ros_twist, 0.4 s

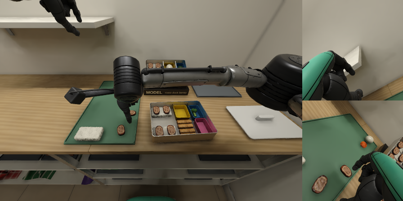R 413 88 107, 0 -1 -100, 95 32 0, 45, tips 15 5 125, 15 88 125, 7 43 74, -10 41 66, -21 39 59. L 532 219 364, 58 0 -81, -81 -1 -58, 21, tips 16 -22 124, 15 -72 126, 6 -43 74, -10 -40 66, -21 -39 60. Base. Head 0 34. Camera 154 -1 400, 74 -1 -67, -1 -100 0

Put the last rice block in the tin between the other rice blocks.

right_twist: {linear: {x: -0.061, y: 0.250, z: -0.003}, angular: {x: 0.32, y: 0.07, z: -0.53}}
right_gripper: {position: 0.045}
right_thumb: {thumb_x: 0.000, thumb_y: 0.000, thumb_z: 0.000}
right_index: {index_x: 0.000, index_y: 0.000, index_z: 0.000}
right_middle: {middle_x: 0.000, middle_y: 0.000, middle_z: 0.000}
right_ring: {ring_x: 0.000, ring_y: 0.000, ring_z: 0.000}
right_little: {little_x: 0.000, little_y: 0.000, little_z: 0.000}
left_twist: {linear: {x: 0.000, y: 0.000, z: 0.000}, angular: {x: 0.00, y: 0.00, z: 0.00}}
left_gripper: {position: 0.020}
left_thumb: {thumb_x: 0.000, thumb_y: 0.000, thumb_z: 0.000}
left_index: {index_x: 0.000, index_y: 0.000, index_z: 0.000}
left_middle: {middle_x: 0.000, middle_y: 0.000, middle_z: 0.000}
left_ring: {ring_x: 0.000, ring_y: 0.000, ring_z: 0.000}
left_little: {little_x: 0.000, little_y: 0.000, little_z: 0.000}
cmd_vel: {linear: {x: 0.000, y: 0.000}, angular: {z: 0.000}}
head: {pan: 0.00, tilt: 0.00}
